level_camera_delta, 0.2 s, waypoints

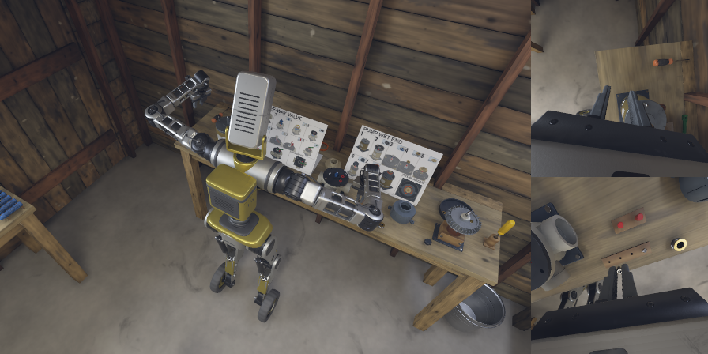R 501 1247 977, 0 100 0, 80 0 -59, 9. L -340 1039 1450, -25 93 28, 75 0 66, 32. Base. Camera 1352, 2 75 67, 100 -2 0

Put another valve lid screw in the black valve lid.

R489488513500449501491 B500500500
